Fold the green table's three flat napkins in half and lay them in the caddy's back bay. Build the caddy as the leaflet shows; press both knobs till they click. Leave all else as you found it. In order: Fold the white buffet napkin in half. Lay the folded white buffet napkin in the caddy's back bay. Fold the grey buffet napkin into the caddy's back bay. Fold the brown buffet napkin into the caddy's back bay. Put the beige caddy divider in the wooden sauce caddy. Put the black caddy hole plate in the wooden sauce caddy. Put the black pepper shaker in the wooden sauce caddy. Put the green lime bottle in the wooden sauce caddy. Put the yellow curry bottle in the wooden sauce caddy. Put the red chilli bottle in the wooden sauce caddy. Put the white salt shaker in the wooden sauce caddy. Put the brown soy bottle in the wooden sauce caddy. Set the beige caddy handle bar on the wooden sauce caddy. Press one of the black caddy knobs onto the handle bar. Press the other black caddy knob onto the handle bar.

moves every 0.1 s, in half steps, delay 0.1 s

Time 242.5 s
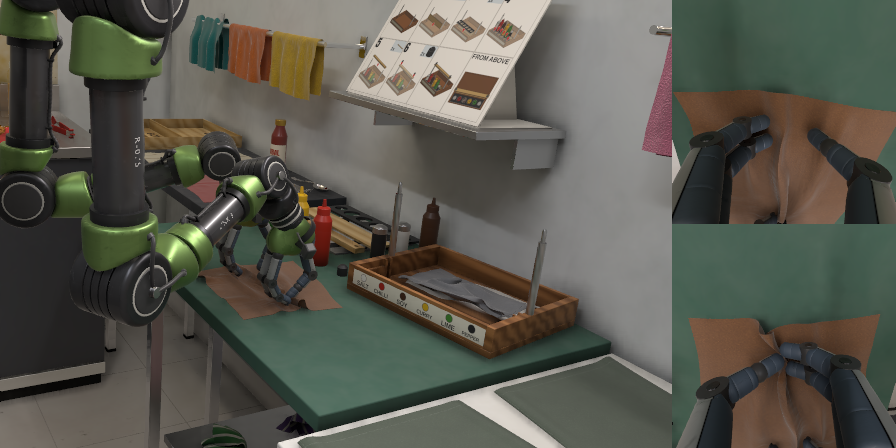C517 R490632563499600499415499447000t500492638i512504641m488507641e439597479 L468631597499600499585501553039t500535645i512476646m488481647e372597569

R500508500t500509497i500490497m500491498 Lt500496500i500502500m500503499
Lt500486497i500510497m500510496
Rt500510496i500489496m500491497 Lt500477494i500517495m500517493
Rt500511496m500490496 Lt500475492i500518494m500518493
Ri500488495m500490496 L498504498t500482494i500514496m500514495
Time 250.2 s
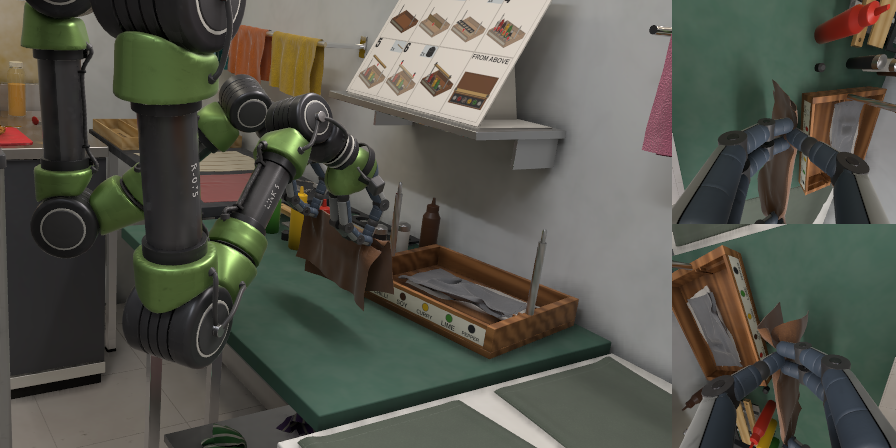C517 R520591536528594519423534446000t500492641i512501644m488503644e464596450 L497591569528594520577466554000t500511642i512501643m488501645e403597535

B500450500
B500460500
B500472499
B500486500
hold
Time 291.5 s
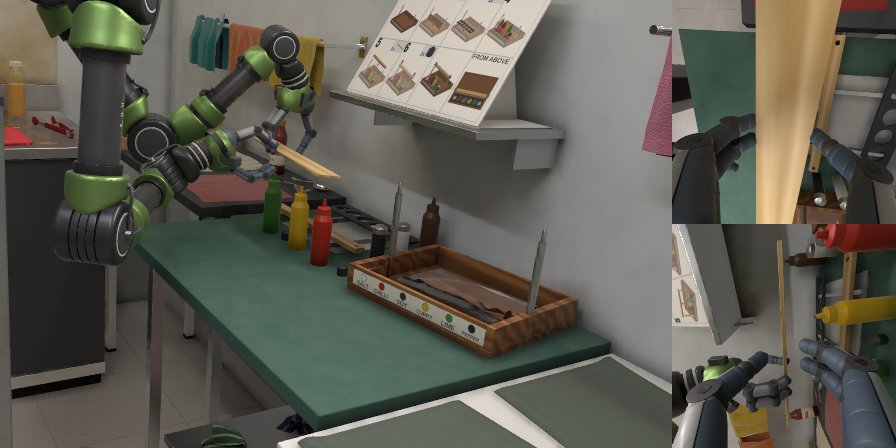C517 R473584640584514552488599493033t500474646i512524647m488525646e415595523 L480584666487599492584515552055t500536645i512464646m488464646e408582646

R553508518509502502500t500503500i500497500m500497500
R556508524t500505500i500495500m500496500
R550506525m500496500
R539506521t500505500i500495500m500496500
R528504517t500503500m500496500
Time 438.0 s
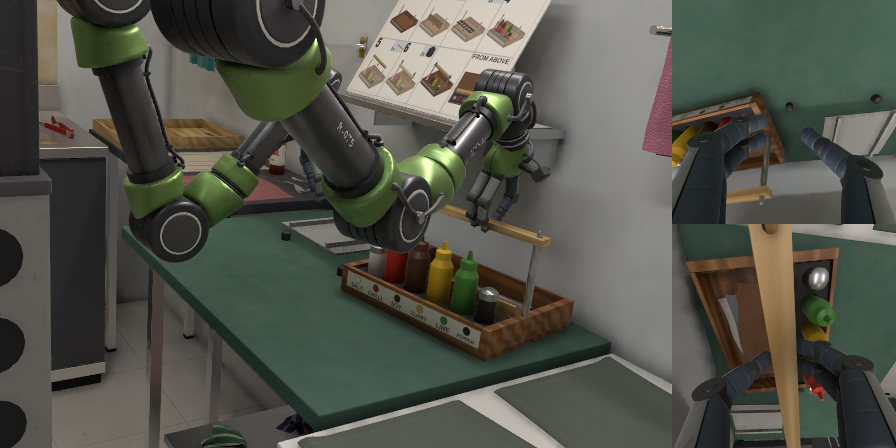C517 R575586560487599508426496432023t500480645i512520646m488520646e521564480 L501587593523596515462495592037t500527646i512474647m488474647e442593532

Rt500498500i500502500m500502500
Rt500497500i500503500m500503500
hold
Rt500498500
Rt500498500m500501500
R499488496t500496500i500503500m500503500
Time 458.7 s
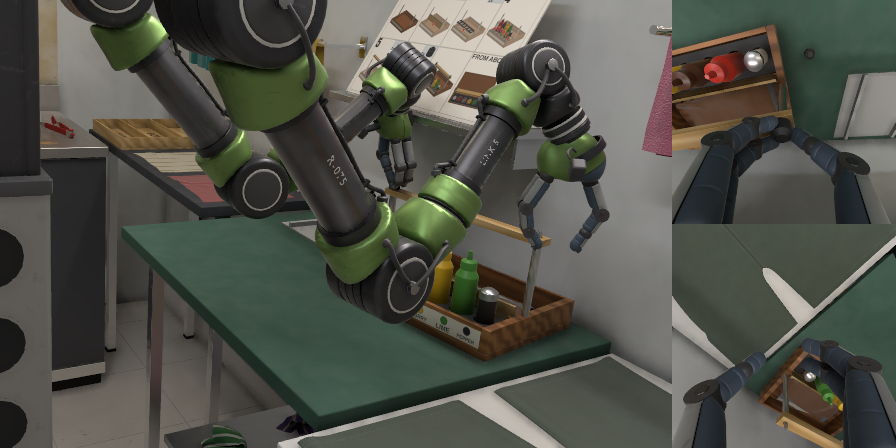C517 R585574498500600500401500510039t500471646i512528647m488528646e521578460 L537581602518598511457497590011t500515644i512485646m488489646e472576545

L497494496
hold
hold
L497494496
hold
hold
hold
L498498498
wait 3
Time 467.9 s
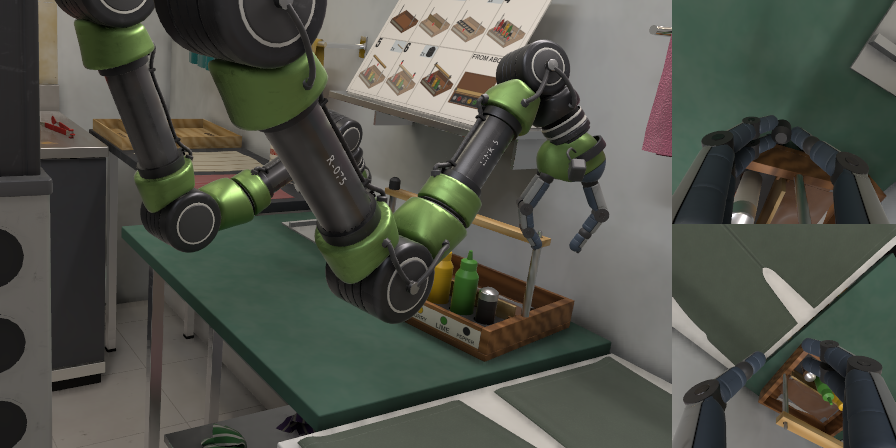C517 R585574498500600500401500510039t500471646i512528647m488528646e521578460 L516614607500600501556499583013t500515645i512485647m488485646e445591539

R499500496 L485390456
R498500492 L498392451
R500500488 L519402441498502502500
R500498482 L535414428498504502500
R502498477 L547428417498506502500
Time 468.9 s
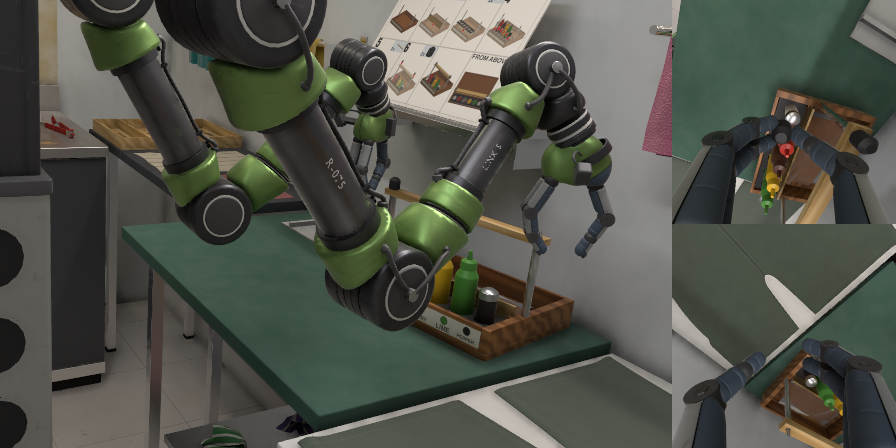C517 R586574493500600500401500510039t500471646i512528647m488528646e520580457 L524581582500600501561499580013t500515645i512485647m488485646e459586538

R502500467 L571478404498516500500
R502500467 L573482404500518500500
R500500471 L575482406500518498500
R499498476 L575484408500520498500
R498498482 L580486411500520498500
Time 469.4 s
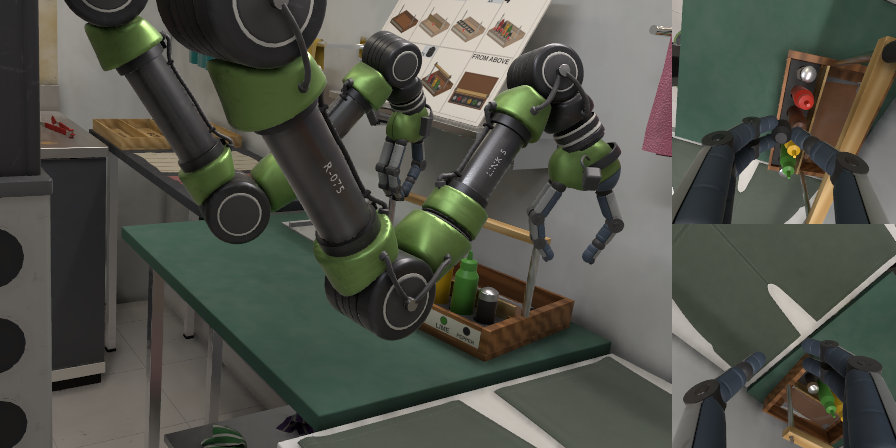C517 R586574487500600500401500510039t500471646i512528647m488528646e520581454 L538577564499600501568500573013t500515645i512485647m488485646e468582532

R499498486 L581490415500522500500
L586492418500520500500
L588494421500520500500
L594496430500520498500
L600496439500520498500
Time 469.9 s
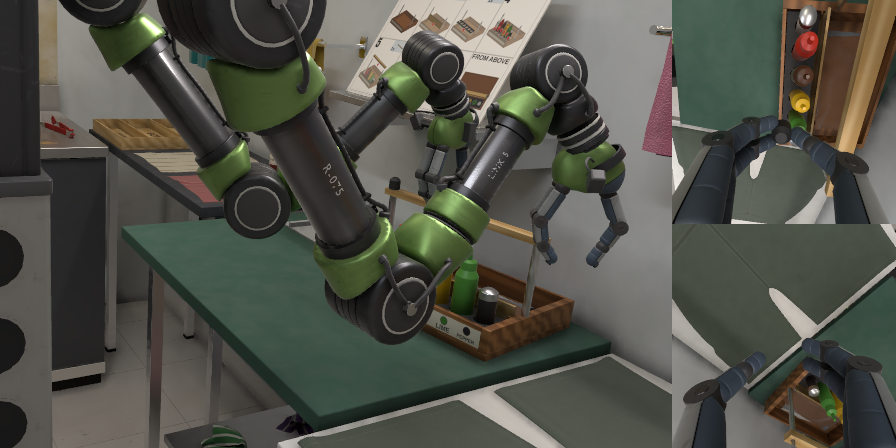C517 R587574484500600500401500510039t500471646i512528647m488528646e520581452 L554575547499600501578500563013t500515645i512485647m488485646e477577526

L607498454498520498500
L611498466498518498500
L615500481500514498500
L613500494500510498500
L604502508500508498500
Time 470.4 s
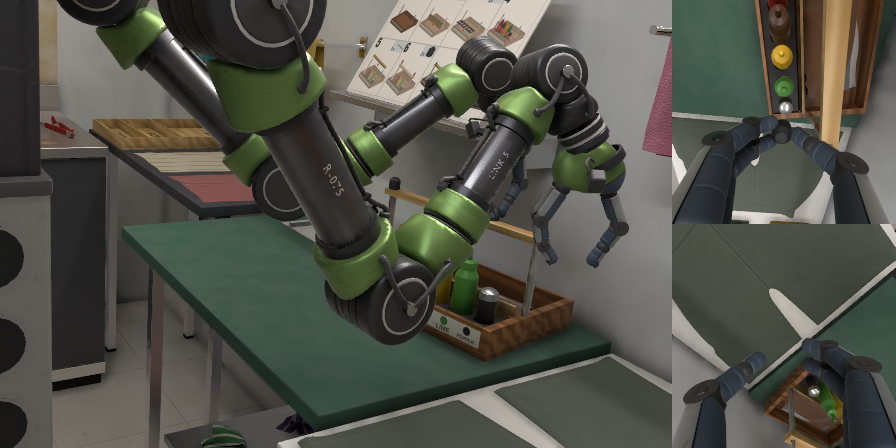C517 R587574484500600500401500510039t500471646i512528647m488528646e520581452 L575575538499600500585501553013t500515645i512485647m488485646e488567522

L591504517
L569508521
L549510519
hold
hold
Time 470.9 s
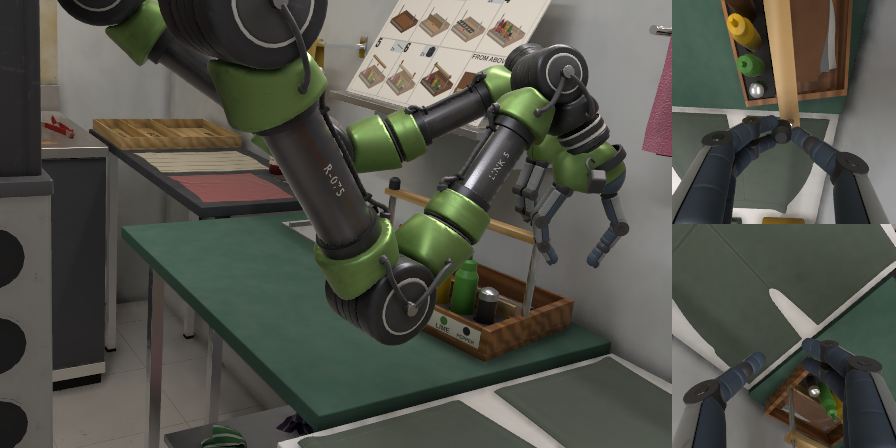C517 R587574484500600500401500510039t500471646i512528647m488528646e520581452 L592576540499600500587501550013t500515645i512485647m488485646e498555524

L503500504
hold
hold
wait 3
R496498501 L496498501
L496498503
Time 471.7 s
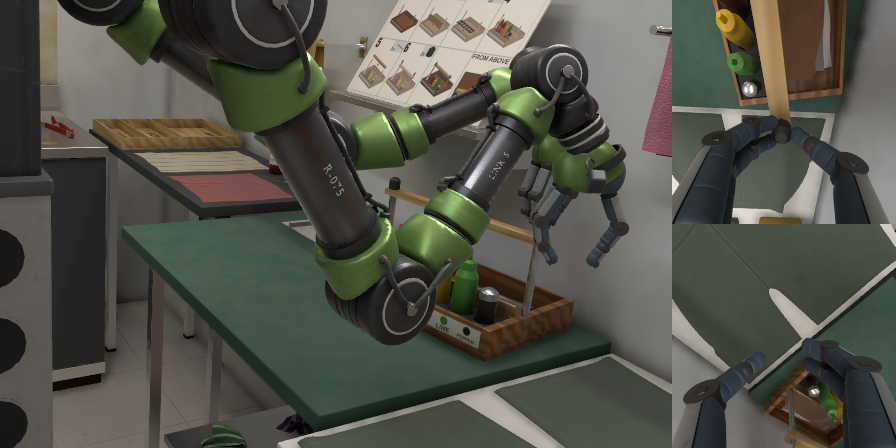C517 R587574484500600500401500510039t500471646i512528647m488528646e520581452 L594577541500600500587500550013t500515645i512485647m488485646e499554524

R496498503
hold
hold
R496498501
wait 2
L496498499
L495500497t500492497m500508497
hold
L495502497
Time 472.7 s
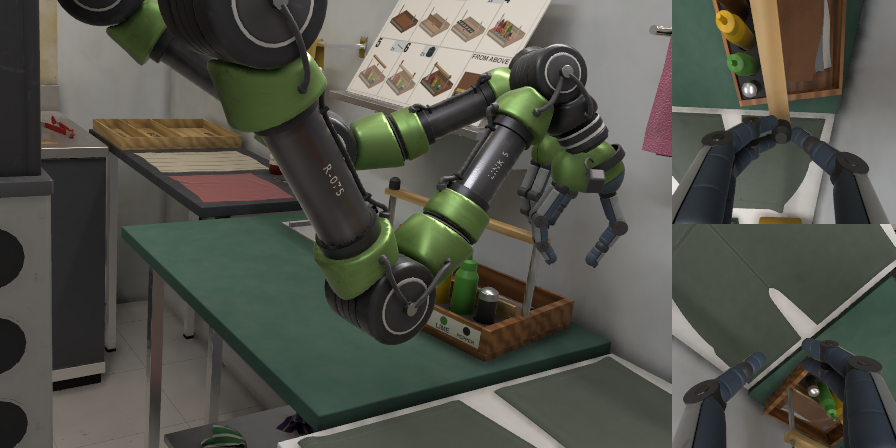C517 R586574484500600500401500510039t500471646i512528647m488528646e520581452 L594577541500600500587500550013t500515645i512485647m488485646e499554524

L495504497
L496506499
L496506499
L496506501
L496506501
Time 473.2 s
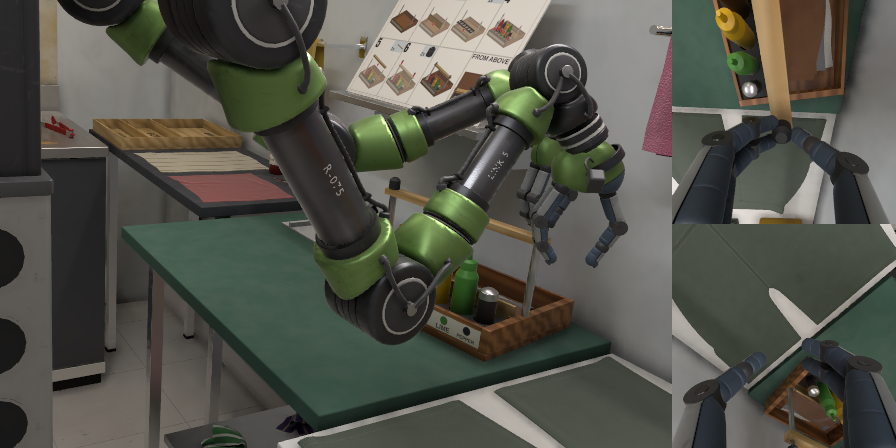C517 R586574484500600500401500510039t500471646i512528647m488528646e520581452 L594578540500600500587500550013t500515645i512485647m488485646e498554524

L498506500
L498506500
L498506500
L498508500
R498498500 L498508500
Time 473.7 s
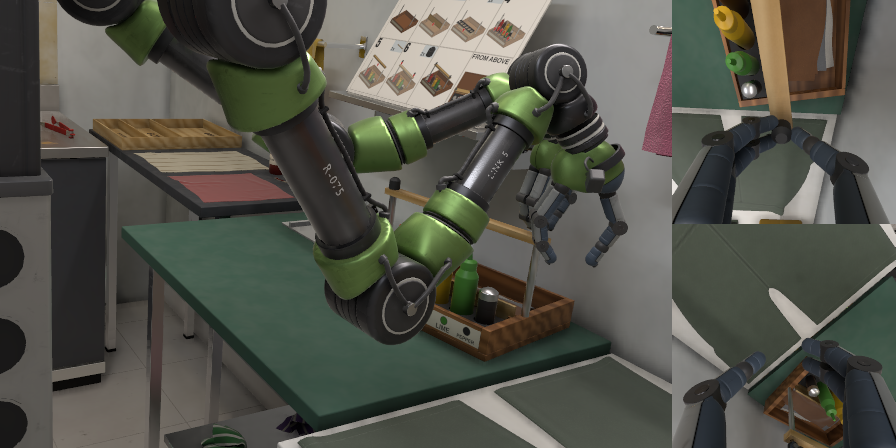C517 R586574484500600500401500510039t500471646i512528647m488528646e520581452 L594580541500600500587500550013t500515645i512485646m488485646e498555524

L498508500
L498506500
L498506500
hold
hold
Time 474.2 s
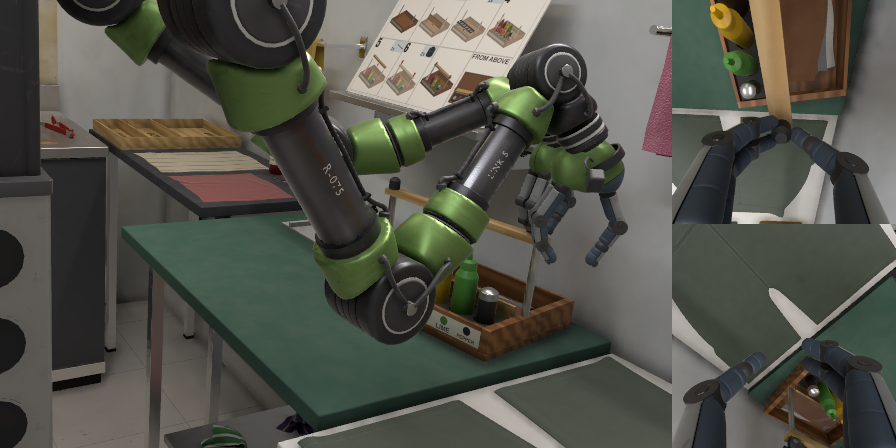C517 R586574484500600500401500510039t500471646i512528647m488528646e520581453 L594581541500600500587500550013t500515645i512485646m488485646e498555524

L498498500
hold
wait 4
Lt500489496i500511496m500510496
L498500498t500482492i500516493m500516493
Lt500480490i500519492m500518492
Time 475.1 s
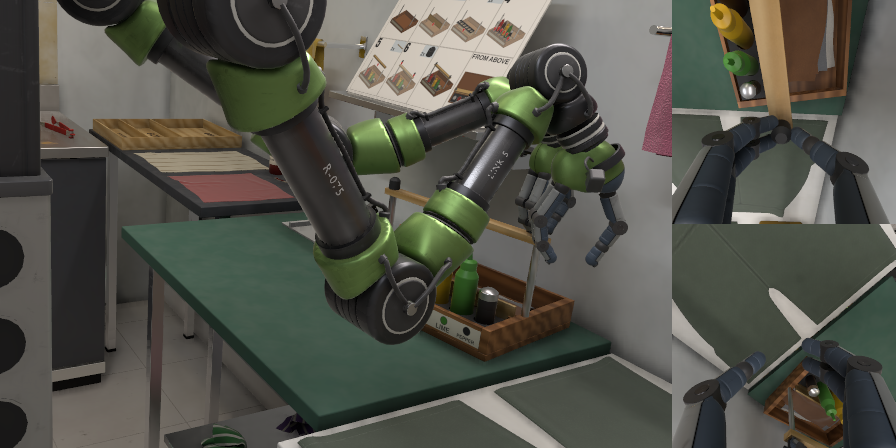C517 R586574484500600500401500510039t500471646i512528647m488528646e520581453 L594581541500600500587500550012t500514645i512485646m488485646e498555524

Lt500480490
L498500498
L498502498
L498504498
L498506498
L498508500
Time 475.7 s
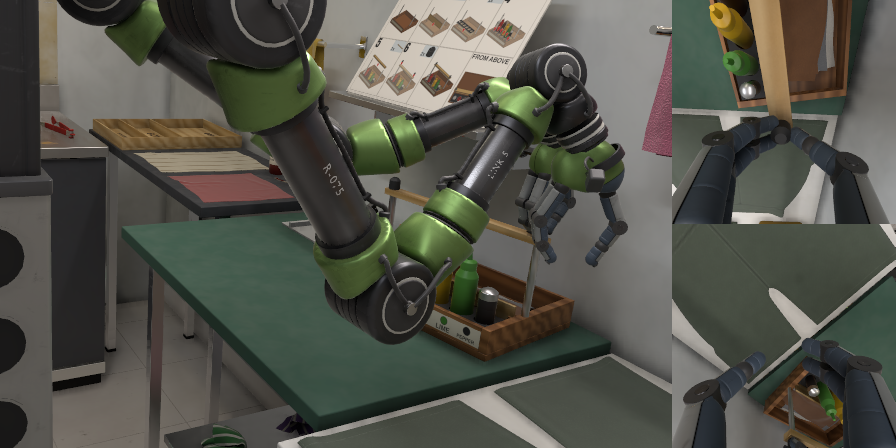C517 R586574484500600500401500510039t500471646i512528647m488528646e520581453 L594581541500600500587500550011t500514644i512486646m488486646e497555524

L498510500
hold
L498512498
L498514498
L498516498
L498518498
hold
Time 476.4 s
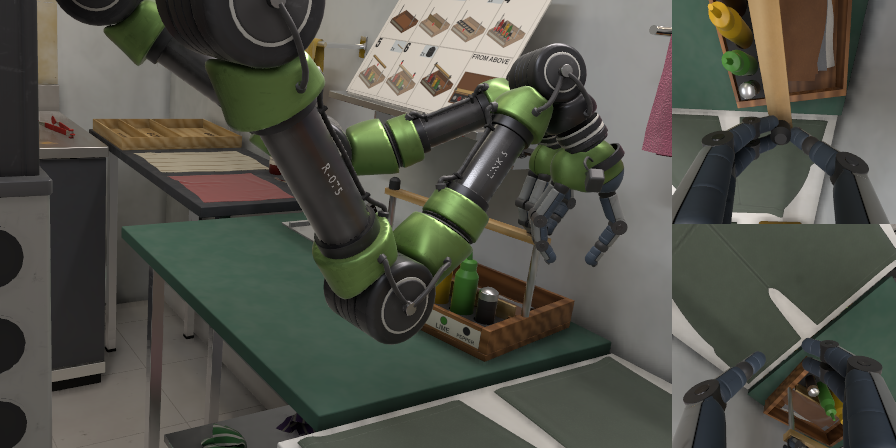C517 R586574484500600500401500510039t500471646i512528647m488528646e520581453 L594582541500600500587500550011t500513644i512486646m488486645e497555524

L498520498
L498522498
hold
L498524498
L498524498t500480490i500518493m500516494
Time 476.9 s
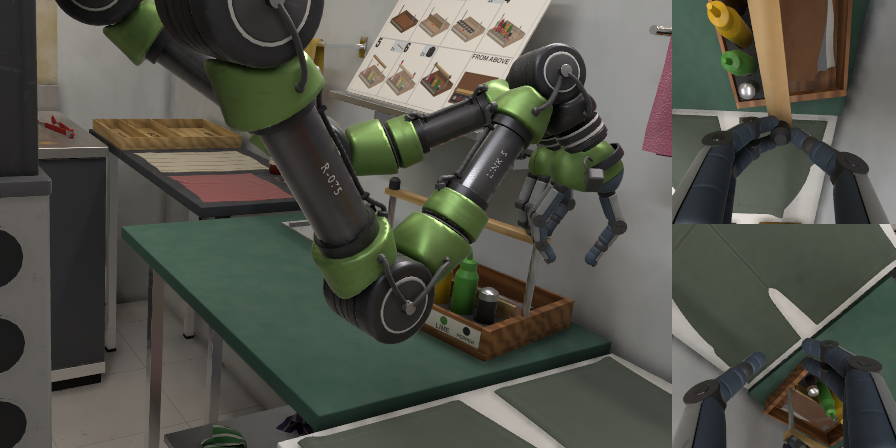C517 R586574484500600500401500510039t500471646i512528647m488528646e520581453 L594582541500600500587499550010t500513644i512486646m488486645e497556524

L498526498
L498528498
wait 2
L498522498
L498518498
L498512498
L498508498
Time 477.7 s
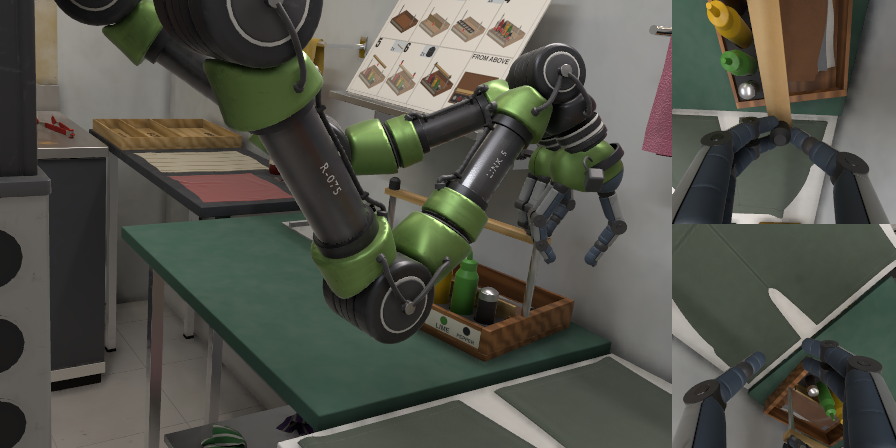C517 R586574484500600500401500510039t500471646i512528647m488528646e520581453 L594582541500600500587500550010t500513643i512485645m488486645e497555524

L498504498
L498500498
L498498498
L498496498
L496494499
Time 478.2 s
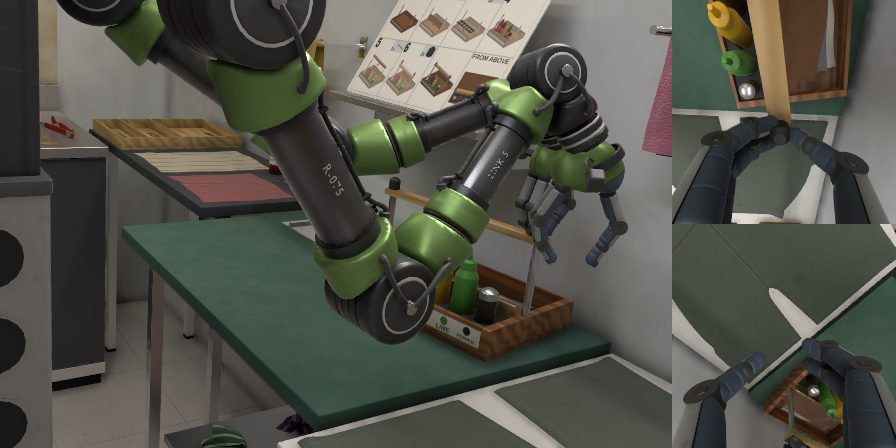C517 R586574484500600500401500510039t500471646i512528647m488528646e520581453 L594582541500600500587500550010t500513643i512485646m488486646e498555524

hold
L498494498
hold
hold
hold
L498494498
hold
hold
L496498499
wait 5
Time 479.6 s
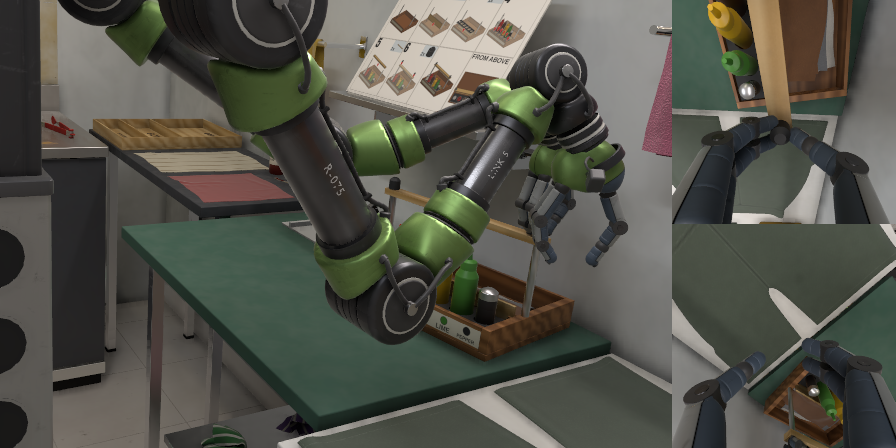C517 R586574484500600500401500510039t500471646i512528647m488528646e520581453 L594582541500600500587500550011t500514644i512485646m488486646e497556524

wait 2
Lt500486494i500513495m500512495
Lt500496499i500504499m500504499
Lt500501500i500499500m500499500
Lt500502500i500498500m500498500
Lt500502500i500497500m500497500
Lt500504500i500495500m500495500
Lt500509500i500492500m500491500
Lt500508501m500493500
Li500496500
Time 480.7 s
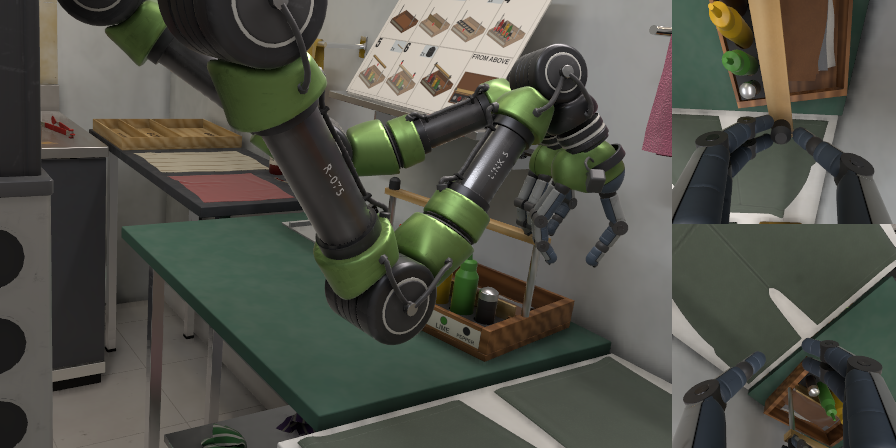C517 R586574484500600500401500510039t500471646i512528647m488528646e520581452 L594582540500600500587500550023t500520644i512479647m488480646e497556524

Li500499500
L498494500t500502500i500499500m500498500
L498476500t500502500
L491458498t500505500i500496500m500496500
L474442491
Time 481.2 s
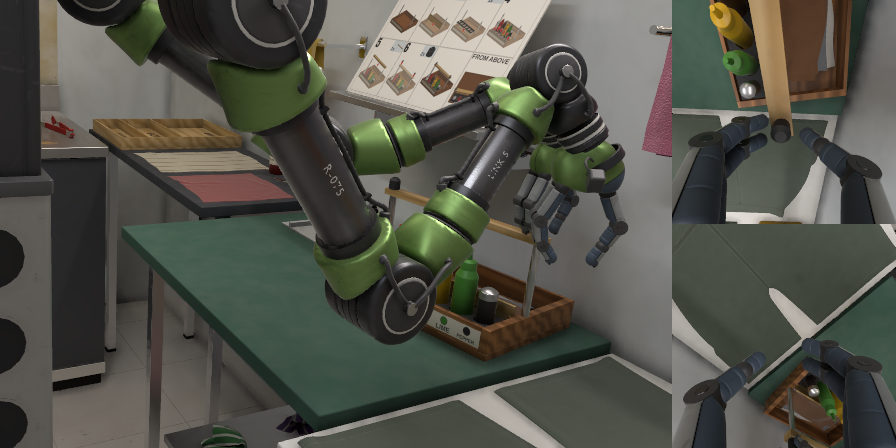C517 R586574484500600500401500510039t500471646i512528647m488528646e520581453 L594580541500600500587500550035t500526645i512475647m488474646e498555524

L450438483500498498500t500505500i500495500m500495500
L424450474
L403466472500496498500t500505500i500495500m500495500
L389484477502492498500t500505500i500495500m500495500
L383494485502488498500i500495500m500495500
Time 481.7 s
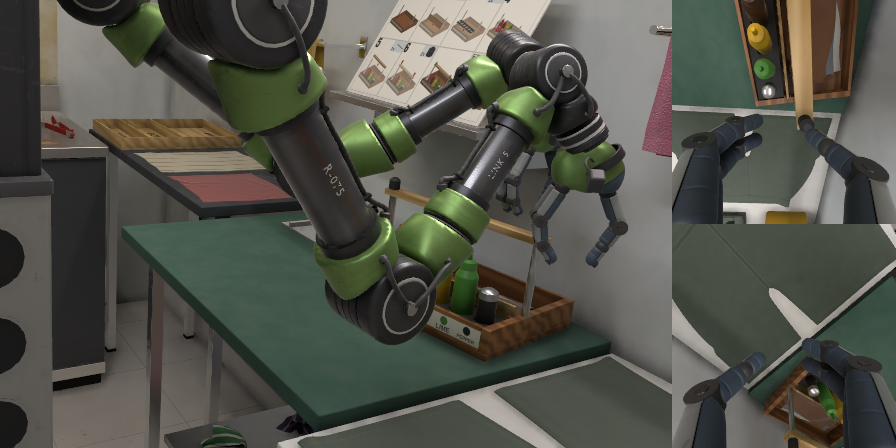C517 R586574484500600500401500510039t500471646i512528647m488528646e520581453 L583571537501600500586499551048t500533645i512468647m488468646e494560522

L379500496502484498500t500506500i500494500m500494500
L379504506499480496500
L378506514499478496500t500507500i500493500m500493500
L380506520499474494500t500504500i500496500m500496500
L381508528501474494500t500507500i500493500m500493500
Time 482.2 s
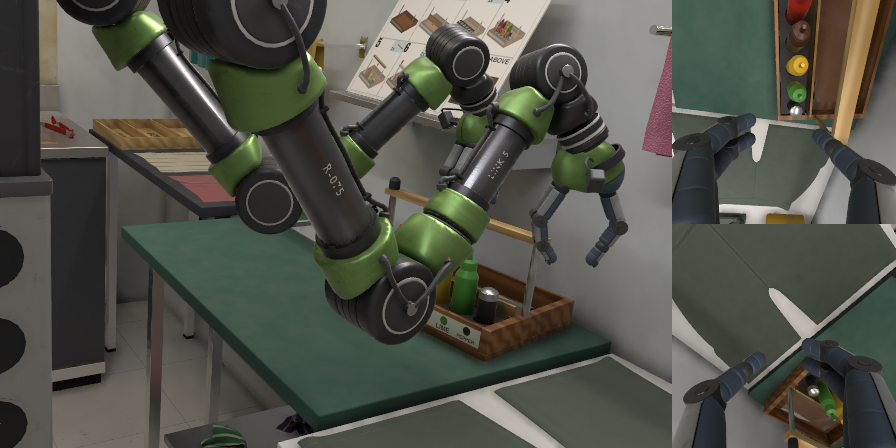C517 R586574484500600500401500510039t500471646i512528647m488528646e520581453 L561571537505600501580496560064t500541645i512460647m488460647e482573521

L382508534500472492500t500504500i500496500m500496500
L383512539500470492500t500506500i500493500m500494500
L386514543500470492500i500496500
L389516547502468491500t500505500i500494500m500494500
L392518550502468491500t500504500
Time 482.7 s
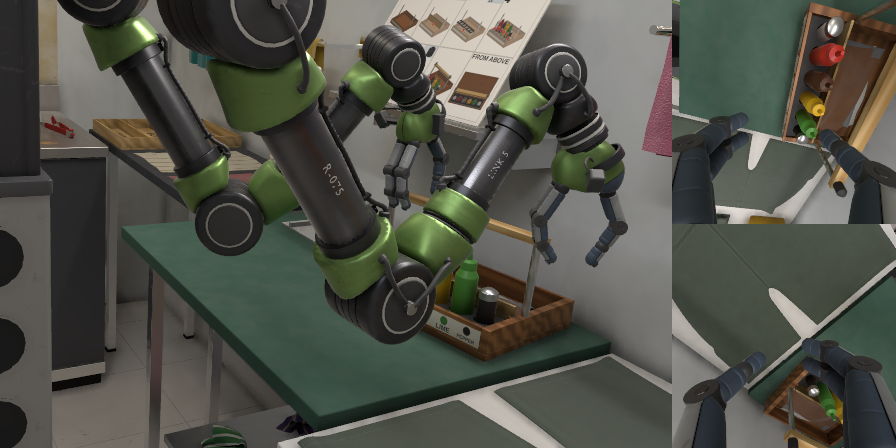C517 R586574484500600500401500510039t500471646i512528647m488528646e520581453 L539573544511599502567491574079t500548645i512453647m488453647e467584522

L394520554502468491500t500505500i500495500m500495500
L395522558500466492500t500504500i500496500m500496500
L398524561500466492500t500504500i500496500m500496500
L400524563500466490500t500504500i500495500m500495500
L403522564502466489500t500504500
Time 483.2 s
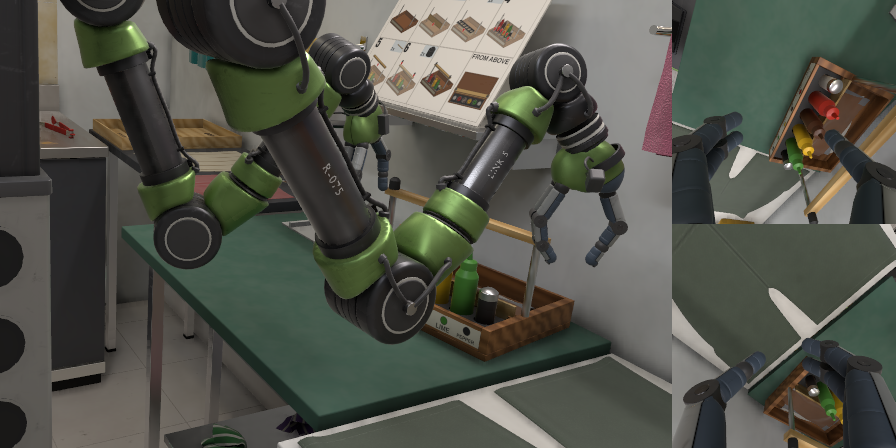C517 R586574484500600500401500510039t500471646i512528647m488528646e520581453 L520577555516598506548487587091t500555645i512446647m488447647e451591523

L405522566502464489500t500505500i500496500m500495500
L405522568502464489500m500497500
L410524569502464489500t500503500i500496500m500497500
L417522565502466491500t500502500m500498500
L430520557502470491500t500502500m500498500
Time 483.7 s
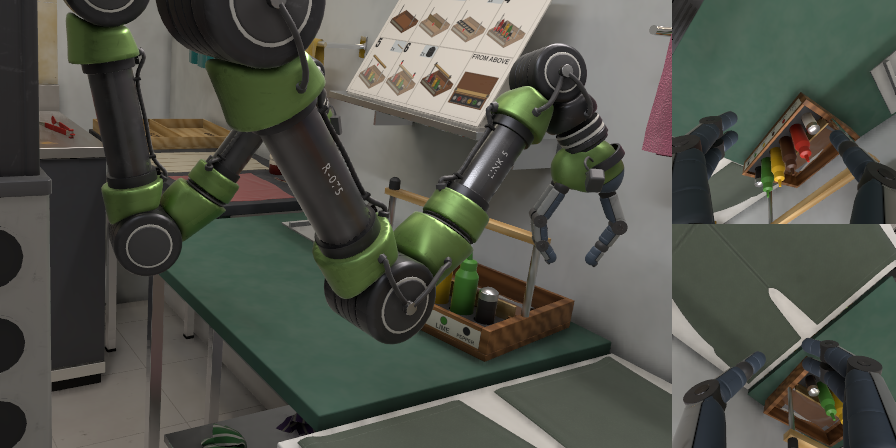C517 R586574484500600500401500510039t500471646i512528647m488528646e520581453 L502582568522597511526484595102t500560646i512441647m488441647e435595523

L446516545503476493500
L462512532501484496500
L477506519502490498500
L487502509
hold
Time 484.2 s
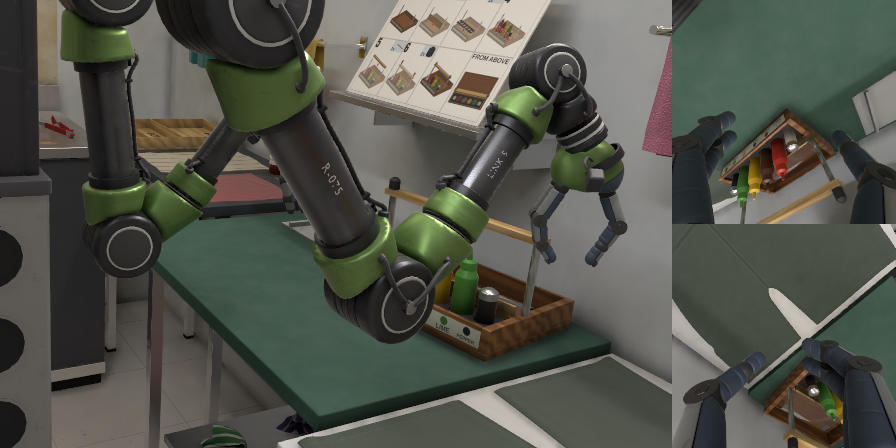C517 R586574484500600500401500510039t500471646i512528647m488528646e520581453 L493585576524596514512482598105t500562646i512440647m488440647e427597521

hold
hold
hold
hold
L500500498
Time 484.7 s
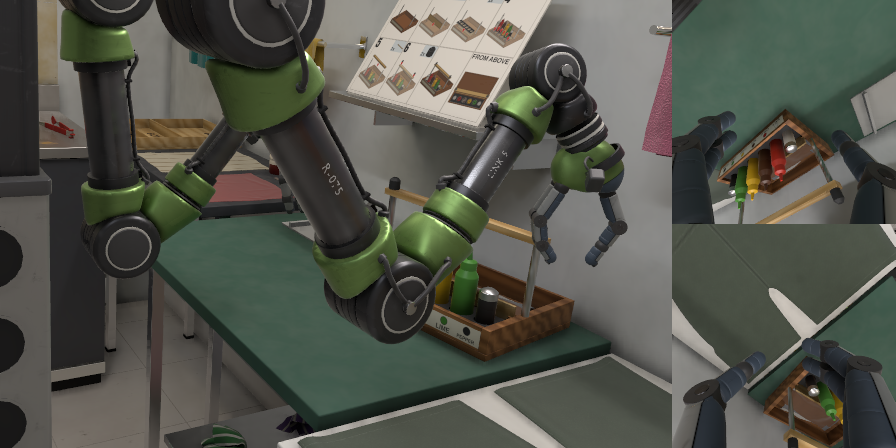C517 R586574484500600500401500510039t500471646i512528647m488528646e520581453 L493585576524596515512482598105t500562646i512440647m488440647e426597520

hold
hold
hold
hold
hold
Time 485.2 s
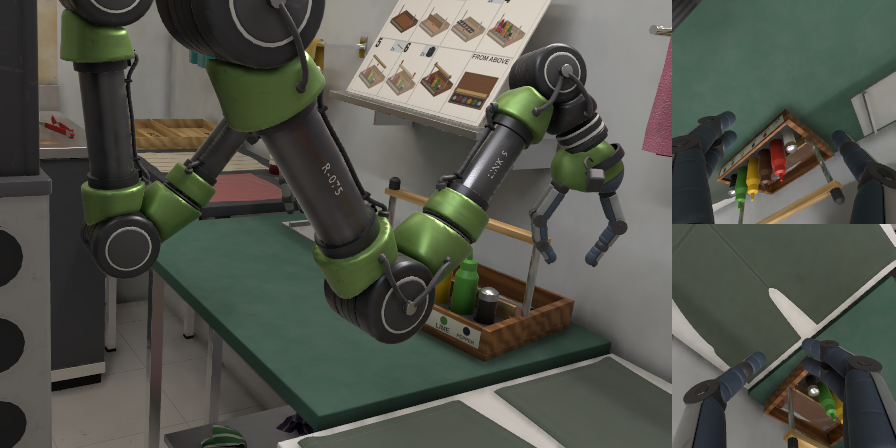C517 R586574484500600500401500510039t500471646i512528647m488528646e520581453 L493585576524596515512482598105t500562646i512440647m488440647e426597520

done
